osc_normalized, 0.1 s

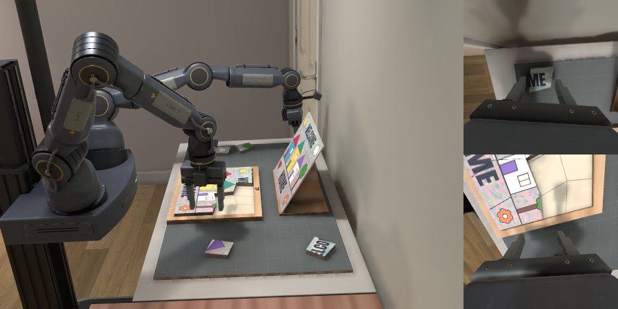R 423 -196 68, 0 0 -100, 98 -18 0, 68. L 728 301 48, 15 -2 -99, -16 -99 0, 60. Base. Camera 535 -1330 697, -3 92 -39, 100 1 -6

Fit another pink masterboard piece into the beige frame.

[0.039, -0.141, -0.007, 0.002, 0.002, -0.020, -0.23, -0.001, -0.002, 0.001, 0.000, 0.000, 0.000, -0.10, 0.000, 0.000, 0.000]
